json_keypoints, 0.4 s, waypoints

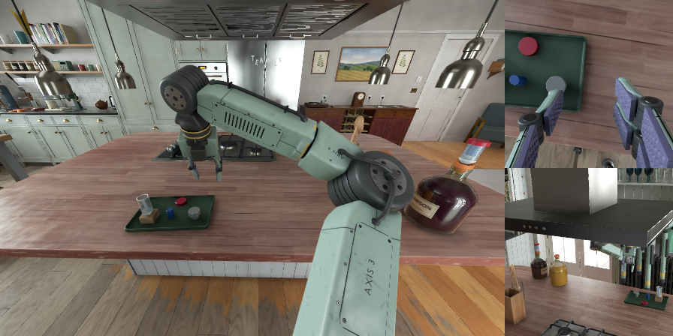R 599 312 194, 32 17 -93, 48 -88 0, 52. Base. Head 21 28. Camera 241 33 442, 82 32 -47, 36 -93 0
{"arm": {"points": [560.7, 291.5, 305.3, 581.9, 344.1, 193.6, 616.5, 280.6, 193.7]}, "base": [0.0, 0.0, 0.000], "head": [0.365, 0.490]}

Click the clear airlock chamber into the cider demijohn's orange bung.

{"arm": {"points": [511.2, 424.4, 271.7, 522.2, 480.4, 160.1, 568.4, 424.8, 160.2]}, "base": [0.1, 0.1, 0.000], "head": [0.363, 0.490]}
